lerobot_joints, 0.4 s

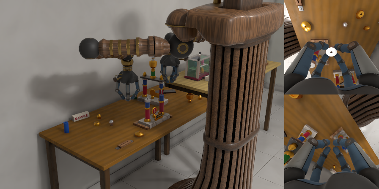R joints 56 77 -97 138 76 -94 -10, 457 -169 967, 0 2 -100, -4 100 2, 20, tips 0 -20 179, 19 0 178, 0 19 179, -19 0 178. L joints 46 90 -109 124 79 -75 -55, 538 156 918, 1 1 -100, 70 71 1, 35, tips 0 26 179, 27 0 179, 0 -28 178, -27 0 178. Torso joints 354. Base. Camera -878 1619 1713, 62 -70 -36, -75 -66 -1
{"right_j1.pos": 55.8, "right_j2.pos": 77.2, "right_j3.pos": -97.3, "right_j4.pos": 138.2, "right_j5.pos": 75.8, "right_j6.pos": -93.8, "right_j7.pos": -9.5, "right_grip.pos": 10, "right_thumb_x.pos": 0.0, "right_thumb_y.pos": -19.9, "right_thumb_z.pos": 179.1, "right_index_x.pos": 19.4, "right_index_y.pos": 0.0, "right_index_z.pos": 177.9, "right_middle_x.pos": 0.2, "right_middle_y.pos": 19.5, "right_middle_z.pos": 178.6, "right_ring_x.pos": -18.9, "right_ring_y.pos": -0.3, "right_ring_z.pos": 177.8, "left_j1.pos": 46.1, "left_j2.pos": 90.2, "left_j3.pos": -108.6, "left_j4.pos": 124.1, "left_j5.pos": 78.7, "left_j6.pos": -74.8, "left_j7.pos": -54.9, "left_grip.pos": 18, "left_thumb_x.pos": 0.0, "left_thumb_y.pos": 26.5, "left_thumb_z.pos": 178.6, "left_index_x.pos": 27.4, "left_index_y.pos": -0.2, "left_index_z.pos": 179.0, "left_middle_x.pos": -0.2, "left_middle_y.pos": -27.9, "left_middle_z.pos": 178.4, "left_ring_x.pos": -27.0, "left_ring_y.pos": 0.1, "left_ring_z.pos": 178.5, "t1.pos": 354.0, "forward.pos": 0.0, "left.pos": 0.0, "turn_left.pos": 0.0}

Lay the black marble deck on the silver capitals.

{"right_j1.pos": 66.6, "right_j2.pos": 78.9, "right_j3.pos": -98.4, "right_j4.pos": 132.6, "right_j5.pos": 76.0, "right_j6.pos": -91.0, "right_j7.pos": -26.3, "right_grip.pos": 10, "right_thumb_x.pos": 0.0, "right_thumb_y.pos": -20.1, "right_thumb_z.pos": 179.5, "right_index_x.pos": 19.4, "right_index_y.pos": 0.0, "right_index_z.pos": 178.2, "right_middle_x.pos": 0.2, "right_middle_y.pos": 19.7, "right_middle_z.pos": 179.4, "right_ring_x.pos": -20.2, "right_ring_y.pos": -0.3, "right_ring_z.pos": 178.4, "left_j1.pos": 37.6, "left_j2.pos": 89.7, "left_j3.pos": -105.4, "left_j4.pos": 126.0, "left_j5.pos": 80.1, "left_j6.pos": -78.0, "left_j7.pos": -45.1, "left_grip.pos": 10, "left_thumb_x.pos": 0.0, "left_thumb_y.pos": 24.4, "left_thumb_z.pos": 177.8, "left_index_x.pos": 23.2, "left_index_y.pos": -0.4, "left_index_z.pos": 177.4, "left_middle_x.pos": -0.4, "left_middle_y.pos": -23.8, "left_middle_z.pos": 177.3, "left_ring_x.pos": -23.1, "left_ring_y.pos": 0.1, "left_ring_z.pos": 177.0, "t1.pos": 356.6, "forward.pos": 0.0, "left.pos": 0.0, "turn_left.pos": 0.0}
